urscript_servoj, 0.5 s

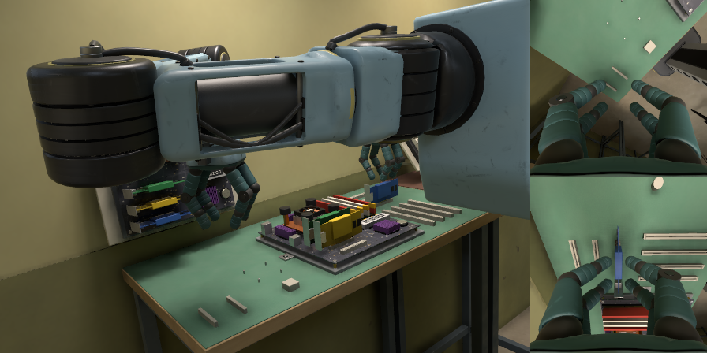R joints 95 51 -101 96 -87 83 43, 502 -244 82, 0 0 -100, -100 -1 0, 17, tips 18 -17 131, 19 17 131, -19 17 131, -19 -17 131. L joints 98 85 -88 133 -83 96 -93, 346 299 151, 0 0 -100, -79 -62 0, 33, tips 19 24 131, 19 -24 131, -19 -24 131, -19 24 131. Torso joints 689. Base. Camera -227 592 350, 82 -54 -22, -57 -82 -11
servoj([1.6598, 0.8985, -1.7572, 1.6691, -1.5258, 1.4468, 0.7558]) # right
rq_move(216) # right
set_thumb([0.018, -0.017, 0.131]) # right
set_index([0.019, 0.017, 0.131]) # right
set_middle([-0.019, 0.017, 0.131]) # right
set_ring([-0.019, -0.017, 0.131]) # right
servoj([1.7055, 1.4781, -1.5404, 2.3199, -1.4512, 1.6839, -1.6286]) # left
rq_move(180) # left
set_thumb([0.019, 0.024, 0.131]) # left
set_index([0.019, -0.024, 0.131]) # left
set_middle([-0.019, -0.024, 0.131]) # left
set_ring([-0.019, 0.024, 0.131]) # left
set_torso([0.689])
set_base([0.000, 0.000, 0.0000])

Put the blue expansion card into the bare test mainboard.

servoj([1.6387, 0.8941, -1.7652, 1.6640, -1.5404, 1.4233, 0.7567]) # right
rq_move(201) # right
set_thumb([0.019, -0.020, 0.131]) # right
set_index([0.019, 0.021, 0.131]) # right
set_middle([-0.019, 0.020, 0.131]) # right
set_ring([-0.019, -0.020, 0.131]) # right
set_thumb([0.019, 0.025, 0.131]) # left
set_base([0.000, 0.000, 0.0002])
